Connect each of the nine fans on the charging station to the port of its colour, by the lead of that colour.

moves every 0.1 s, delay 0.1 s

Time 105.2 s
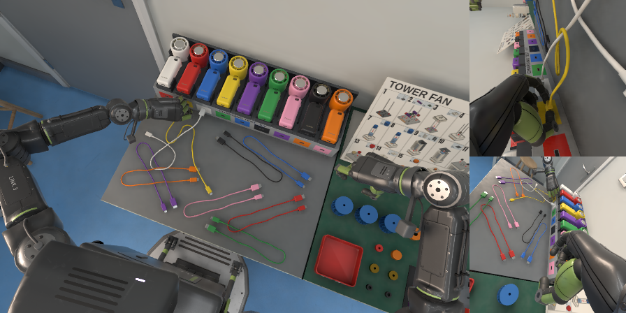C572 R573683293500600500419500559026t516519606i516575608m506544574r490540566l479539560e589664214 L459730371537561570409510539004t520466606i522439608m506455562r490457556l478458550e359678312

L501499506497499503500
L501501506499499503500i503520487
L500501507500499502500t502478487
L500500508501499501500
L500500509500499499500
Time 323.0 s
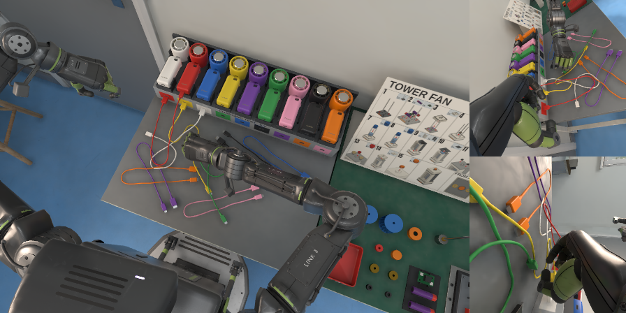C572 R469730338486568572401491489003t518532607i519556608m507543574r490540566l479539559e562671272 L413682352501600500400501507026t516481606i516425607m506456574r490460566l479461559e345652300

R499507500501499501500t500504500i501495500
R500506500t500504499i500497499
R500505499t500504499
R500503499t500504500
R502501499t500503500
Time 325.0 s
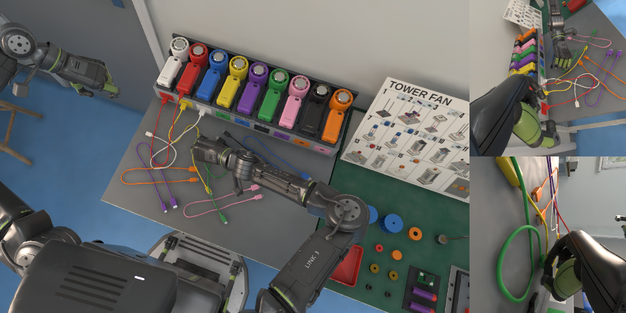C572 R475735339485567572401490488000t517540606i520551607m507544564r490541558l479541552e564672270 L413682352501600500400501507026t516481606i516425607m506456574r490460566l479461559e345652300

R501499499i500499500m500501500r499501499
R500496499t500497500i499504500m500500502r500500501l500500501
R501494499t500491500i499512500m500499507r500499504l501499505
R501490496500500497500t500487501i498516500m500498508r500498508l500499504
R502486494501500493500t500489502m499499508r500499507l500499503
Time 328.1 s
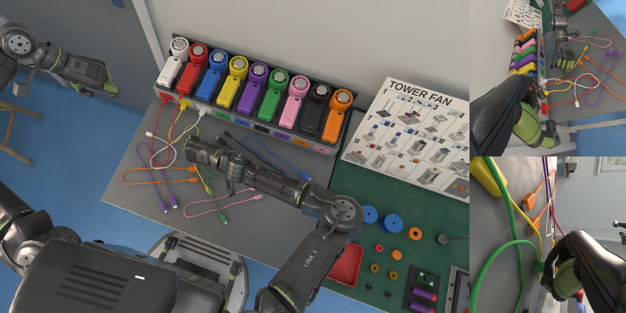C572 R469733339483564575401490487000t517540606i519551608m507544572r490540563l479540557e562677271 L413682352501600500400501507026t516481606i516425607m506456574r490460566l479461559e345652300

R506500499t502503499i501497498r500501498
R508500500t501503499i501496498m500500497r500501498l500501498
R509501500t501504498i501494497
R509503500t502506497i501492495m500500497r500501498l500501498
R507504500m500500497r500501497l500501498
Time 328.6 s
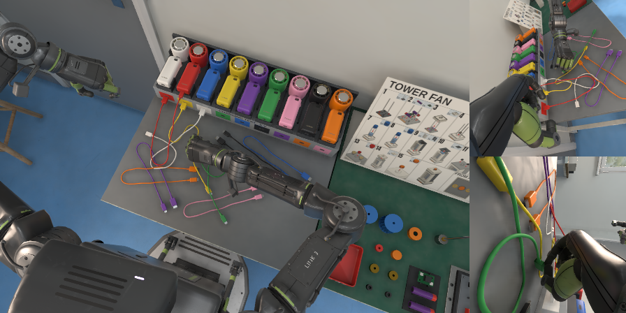C572 R472733339483564575401490487000t516540606i519551608m507544567r490541560l479540554e564675270 L413682352501600500400501507026t516481606i516425607m506456574r490460566l479461559e345652300

R506505500i501493496l500501498
R505502500i499495496m500501498r500501498l500501498
R503502499m500501498r499501498
R502502499l500500499
R502501499i501495497
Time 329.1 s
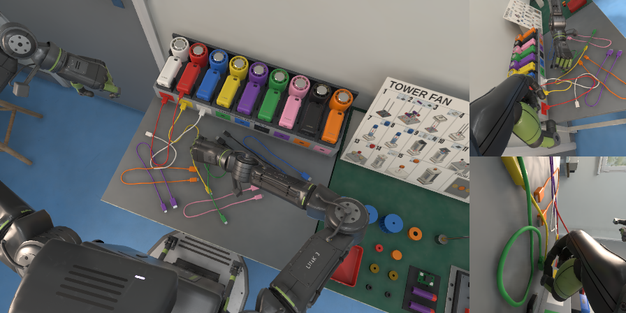C572 R474735339484564575401490487000t517540606i519550607m507545563r490542557l478542552e564676269 L413682352501600500400501507026t516481606i516425607m506456574r490460566l479461559e345652300

R504502499r500501499
R505502499
R505501499t501504498i501496498m500501498r500501498l500501499
Rt500501499i500499499m500500501r500500501l501500500
Rm500499503r500499502l501499502
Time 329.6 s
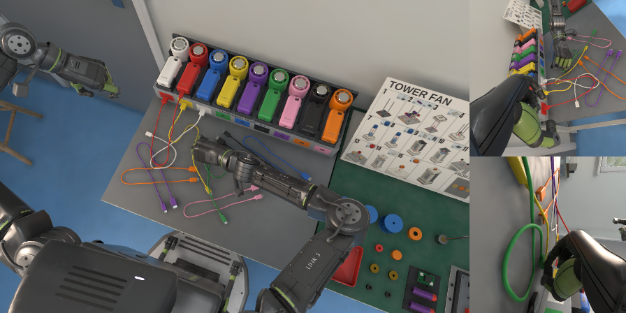C572 R475735339483564575401490487000t517540606i519550607m507545563r490543556l478542551e565675269 L413682352501600500400501507026t516481606i516425607m506456574r490460566l479461559e345652300

Rm500499504r500499503l501498503
Rm500499503r500499503
Rm500500502l500499502
R498500499499500497500m500500502
R496499499498500495500i501499500r500500501
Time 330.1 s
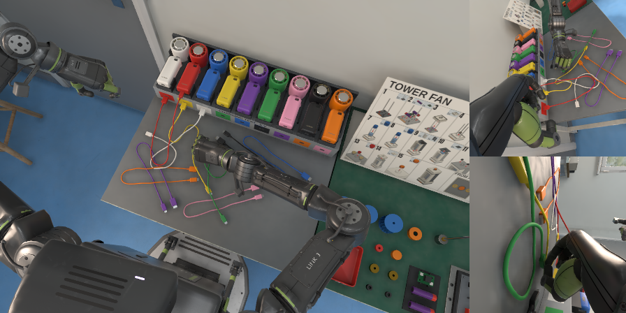C572 R475735339484564575401490487000t517540605i519551607m507544567r490542560l478540554e564674269 L413682352501600500400501507026t516481606i516425607m506456574r490460566l479461559e345652300

R495498498498500495500t501499500i500503501m500500502r500500502l501500501
R495498498498500496500t501494501i499509501m500500502l501499503
R495498498498500497500t500491502i498512501m499500506r500500502l501499504
R496498498499500497500t500493501r500500502l500500504
R497499498499500497500t500496500r500500502l500500502
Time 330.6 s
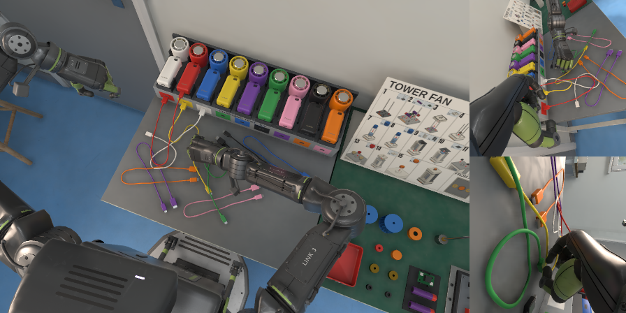C572 R473735339489568572401498487004t517533607i518561608m506544572r490542562l479539558e560668273 L413682352501600500400501507026t516481606i516425607m506456574r490460566l479461559e345652300

R497499498499500497500r500500502l500500501
R500499499
R502501499r500499501
R504502500r500499501
R504503499
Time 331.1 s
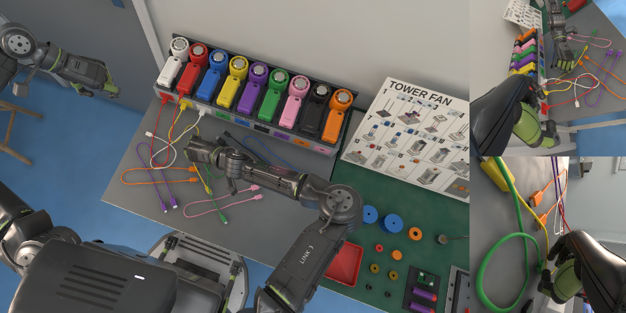C572 R472735339492569572401501487008t517531606i518563608m506544574r490541565l478539559e559667275 L413682352501600500400501507026t516481606i516425607m506456574r490460566l479461559e345652300

R503504499t501500501r500499501
R502506499
R502507499
R502508499t503503502i500495500
R501508500
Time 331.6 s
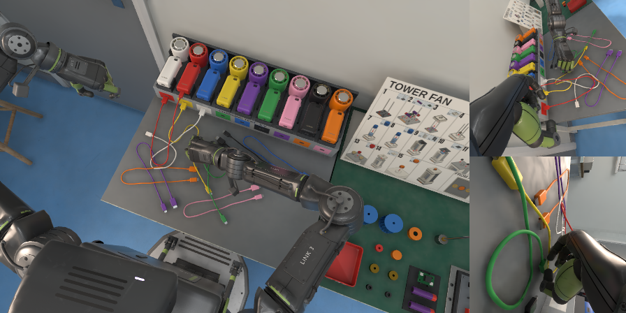C572 R473736339491569572401501487006t514533604i518563608m506544574r490540566l479539559e560668274 L413682352501600500400501507026t516481606i516425607m506456574r490460566l479461559e345652300

Ri501495500
R501507499i501494500
Rt504500503i500499499
Rt504500503
Rt505498502i501496498
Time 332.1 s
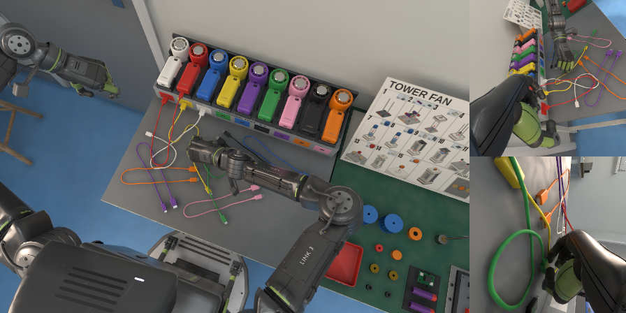C572 R473737339491569572401502487000t513537603i518559608m506544574r490540566l479539559e559668274 L413682352501600500400501507026t516481606i516425607m506456574r490460566l479461559e345652300

Rt505502501i501492497m500500498r500501498l500500498
Rt505505499i502488494m500500497r500500497l501500497
Rt505506499m500500497r500500497
Ri502490495m500500497r500500497l501501497
Rt505504501i502490495m500500497r500500497
Rm500500497r500500497l500501498
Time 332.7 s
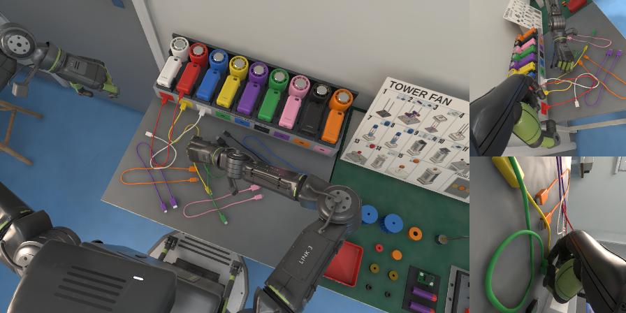C572 R472737339491569572401501487000t514542600i519554607m506544570r490540562l479540555e559668275 L412682352501600500400501507026t516481606i516425607m506456574r490460566l479461559e345652300

Rt504502502i502491495m500500497r500500497l500500498
hold
Ri500490494m500500497r500501497l500501498
Rt503503500i498492495l500501498
R505508497t503504499i498492496m500501497
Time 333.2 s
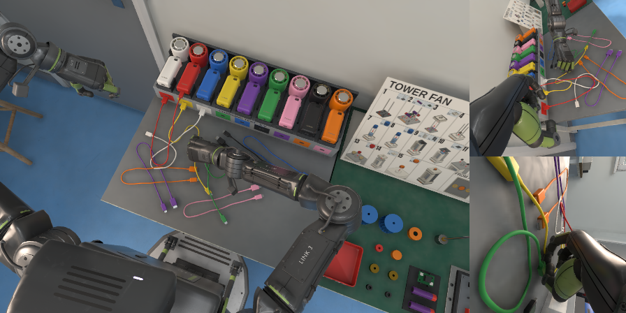C572 R472736339491569572401500487000t516542602i523551606m506544566r490540558l479540553e559668275 L412682352501600500400501507026t516481606i516425607m506456574r490460566l479461559e345652300

R505502498r499501499l500501499
R504494499
R501492500t504502500i501496497m500500501r500501501l500500501
R498494499t502496502i500506500m500500504r500499504l501499504
R497497498t501490503i498513501m500500507r500499508l500499505
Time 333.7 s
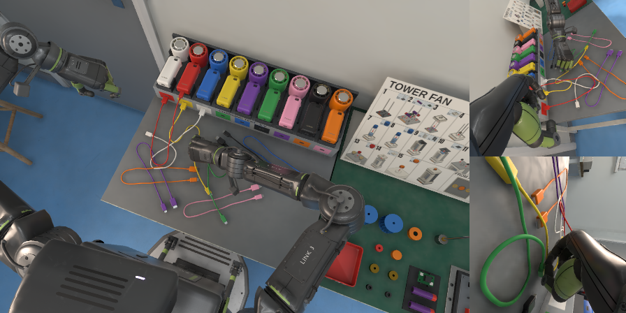C572 R473735339492569572401501487000t517540604i519551606m506545563r490542557l478541552e559665274 L413683352500600500400500507026t516481606i516425607m506456574r490460566l479461559e346652300

R497498498t501488503i498513501m500499509r500499505l501498506
R497498498
R497499498m500499504r500500502l501499503
R497499499t500499500m500500502
Rr500500502l500500501
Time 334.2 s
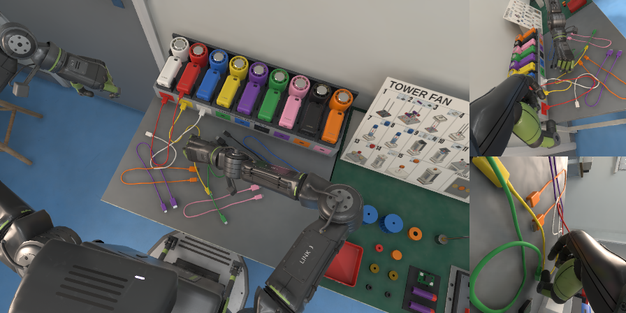C572 R471734338492569572401501487010t518529607i518565608m506543573r490540564l479539559e559666275 L413682352501600500400501507026t516481606i516425607m506456574r490460566l479461559e345652300

R500499499
Rr500500501
hold
hold
R502496499499500499500t500498500i500503500
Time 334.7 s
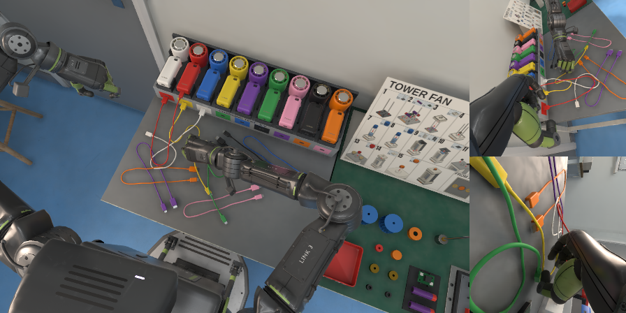C572 R471734338492569572401501487010t518529606i518565608m506543574r490540566l479539560e558666275 L413682352501600500400501507026t516481606i516425607m506456574r490460566l479461559e345652300

R504494499499500497500
R506495499498500495500
R508497499497500494500
R509498500497500493500
R509499500498501493500
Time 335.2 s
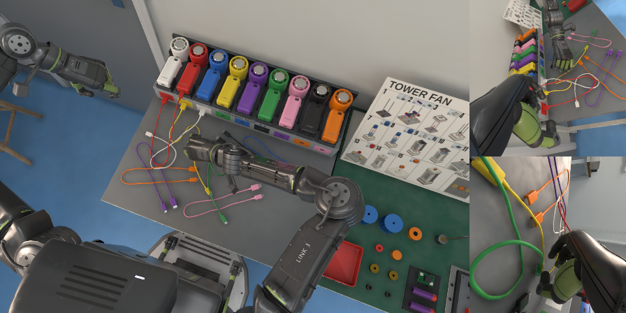C572 R475733339498573569401510487014t518527606i518568608m506544574r490540566l479539560e554654277 L413682352501600500400501507026t516481606i516425607m506456574r490460566l479461559e345652300

R506499499499501496500
hold
hold
R500499499
hold
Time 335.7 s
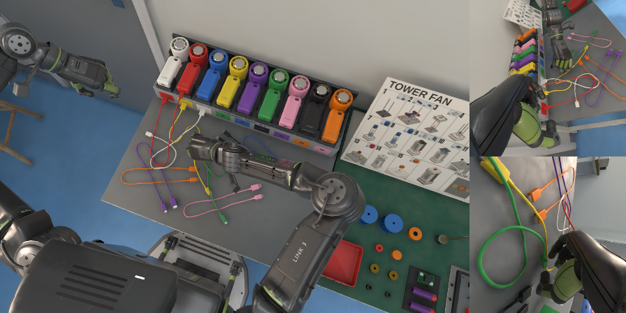C572 R476733339502573568402514487014t518527606i518568608m506544574r490540566l479539560e553651278 L413682352501600500400501507026t516481606i516425607m506456574r490460566l479461559e345652300

hold
hold
hold
R500491499t499498500i499501500
R500483499t499497500i499502500
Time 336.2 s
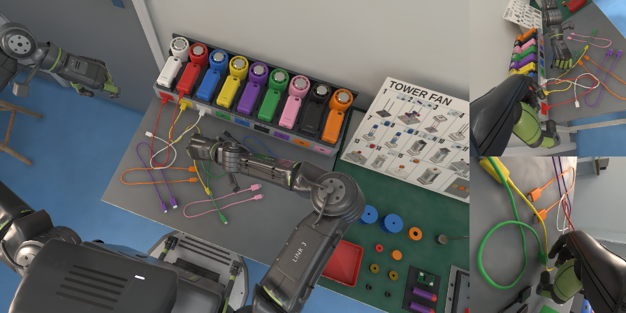C572 R476732339502573568402514488014t518527606i517568608m506544574r490540566l479539560e552649278 L413682352501600500400501507026t516481606i516425607m506456574r490460566l479461559e345652300

R500481498
R500484498
R501491499
R501496499
hold
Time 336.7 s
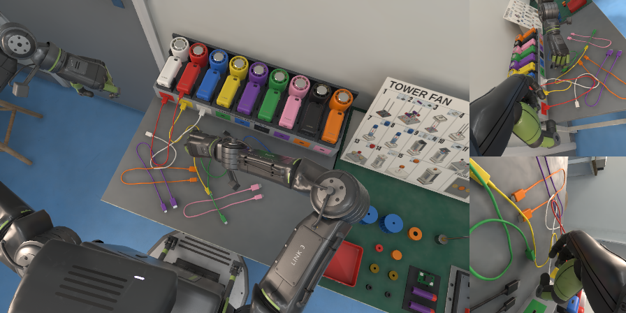C572 R476725339502573568402514487018t517524606i517570608m506544574r490540566l479539560e551642276 L413682352501600500400501507026t516481606i516425607m506456574r490460566l479461559e345652300

hold
R505495494500506501500t499495500i499506500
R512490489500513503500
R519485485501519504500t498488507i498514511
R522482482501524504500t499493507i499505505
R523483481502526505500t499491509i499510511
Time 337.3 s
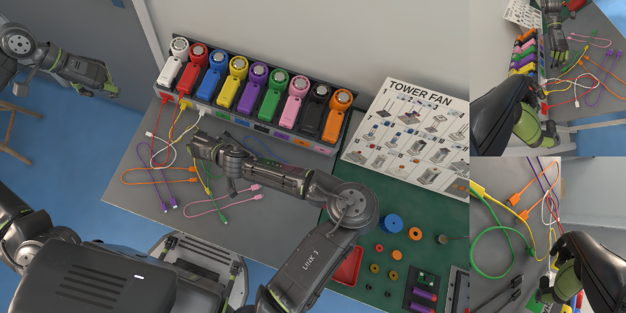C572 R482721334514574566401510510032t515515611i515581615m506544574r490540566l479539560e564654269 L413682352501600500400501507026t516481606i516425607m506456574r490460566l479461559e345652300

R523486481503527505500t500491511i500507509
R524490481503527504500t501491510
R524494481503527504500i501503503e505512495
R523498481503527504500t502498502e500511500
R523501480504527503500t501499501e499513503
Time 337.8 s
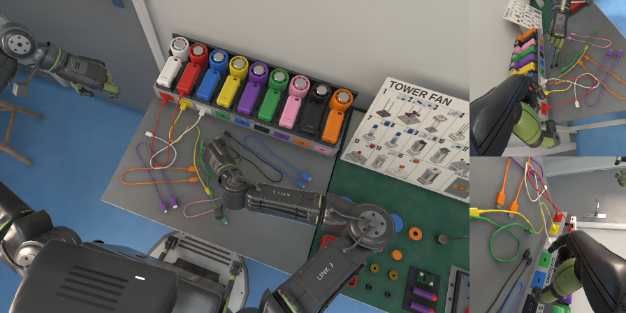C572 R496715323539573557418499557048t516503624i515590625m506544574r490540566l479539560e570664264 L413682352501600500400501507026t516481606i516425607m506456574r490460566l479461559e345652300

R524506480504527503500
R524510480504527502500t498499500
R523512480505526501500
R521515481504524501500
R517513485503520500500
